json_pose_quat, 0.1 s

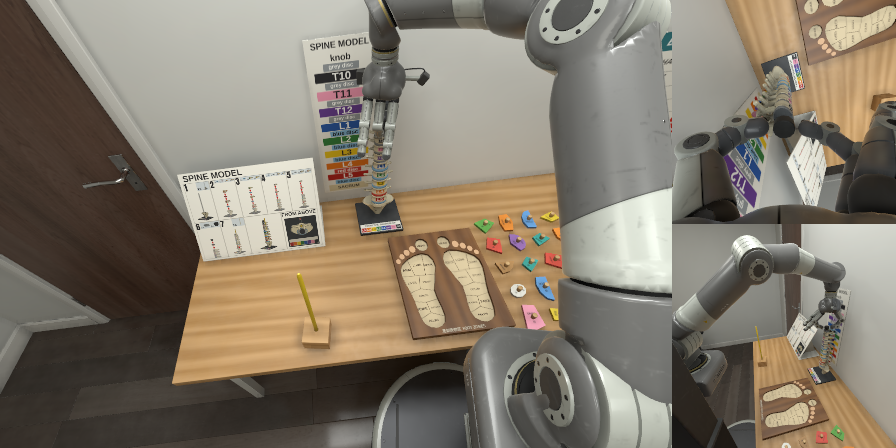R 320 -626 373, 0 0 -100, 12 99 0, 36, tips 0 -31 158, 30 121 160, 0 28 160, -30 125 157. Base. Camera 310 97 858, 14 -62 -77, -99 -13 -8
{"arm": {"position": [0.320, -0.626, 0.373], "rotation": [0.001, 0.062, 0.998, 0.000], "gripper": 0.036, "thumb": [0.000, -0.031, 0.158], "index": [0.030, 0.121, 0.160], "middle": [0.000, 0.028, 0.160], "ring": [-0.030, 0.125, 0.157]}, "base": [0.000, 0.000, 0.000]}

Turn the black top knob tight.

{"arm": {"rotation": [0.001, 0.073, 0.997, 0.000], "gripper": 0.014, "thumb": [0.000, -0.019, 0.158], "index": [0.030, 0.125, 0.157], "middle": [0.000, 0.016, 0.160], "ring": [-0.030, 0.124, 0.157]}}
